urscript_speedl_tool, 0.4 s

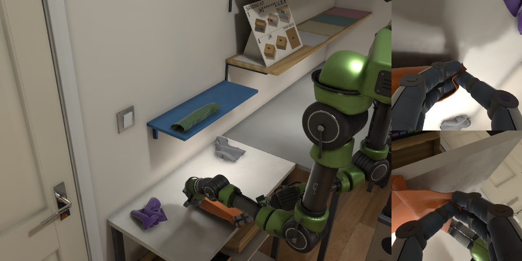R 170 1020 1099, -83 55 1, -32 -47 -82, 0, tips 0 -5 146, 12 3 147, -12 3 147. L -2 1017 1214, -12 87 48, -82 -36 44, 0, tips 0 5 146, 12 -3 147, -12 -5 148. Camera 1093, 1 50 87, 100 -1 0

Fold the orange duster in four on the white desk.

speedl(in_tool([0.043, 0.035, 0.058, -0.01, 0.05, 0.00]), a=5) # right
rq_move(255) # right
set_thumb([0.000, 0.000, 0.000]) # right
set_index([0.000, 0.000, 0.000]) # right
set_middle([0.000, 0.000, 0.000]) # right
speedl(in_tool([0.077, -0.002, 0.020, 0.05, -0.05, -0.14]), a=5) # left
rq_move(255) # left
set_thumb([0.000, 0.000, 0.000]) # left
set_index([0.000, 0.000, 0.000]) # left
set_middle([0.000, 0.000, 0.000]) # left
